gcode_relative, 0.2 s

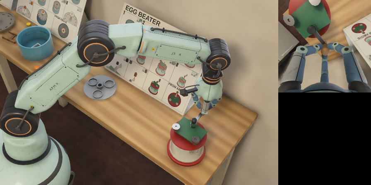R 391 -435 169, -1 1 -100, 88 48 0, 14, tips 0 -14 145, 13 9 146, -13 8 145. Base. Camera -356 -758 1170, 50 41 -76, 63 -78 0

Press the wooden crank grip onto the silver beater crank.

G91 G1 X-0.5 Y1.7 Z-0.2 A0.0 B0.0 C0.0 S0.4
